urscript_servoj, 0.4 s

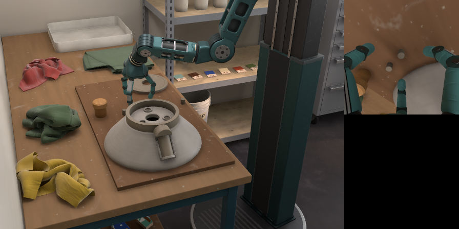R joints 28 13 87 -30 -74 -129, 423 -246 878, 0 1 -100, -21 98 1, 98, tips 0 -64 153, 46 27 152, -47 27 153. Torso joints 788. Base. Camera 1088 1117 1673, -45 -74 -50, -86 52 0
servoj([0.4972, 0.2233, 1.5254, -0.5283, -1.2945, -2.2503])
rq_move(86)
set_thumb([0.000, -0.064, 0.153])
set_index([0.046, 0.027, 0.152])
set_middle([-0.047, 0.027, 0.153])
set_torso([0.788])
set_base([0.000, 0.000, 0.0000])

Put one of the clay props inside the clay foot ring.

servoj([0.4936, 0.2200, 1.5091, -0.5360, -1.2753, -2.2371])
rq_move(141)
set_thumb([0.000, -0.049, 0.153])
set_index([0.031, 0.017, 0.153])
set_middle([-0.031, 0.018, 0.153])
set_base([0.000, 0.000, -0.0004])
